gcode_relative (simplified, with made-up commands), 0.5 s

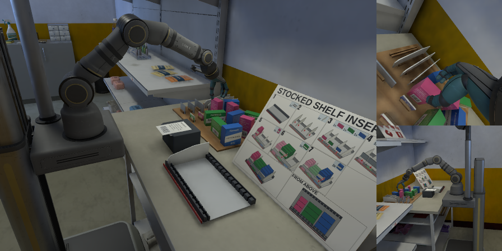R 644 58 114, 0 0 -100, 99 13 0, 44, tips 13 11 104, 18 67 105, 4 68 106. Base. Camera 45 -867 495, 40 81 -44, 90 -43 3

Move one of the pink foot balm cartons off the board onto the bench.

G91 G1 X0.1 Y0.6 Z-14.8 A0.0 B0.0 C0.0 S30.9
M100 (thumb) -0.1 6.1 0.0
M100 (index) 0.0 -7.2 0.1
M100 (middle) 0.0 -8.2 0.1
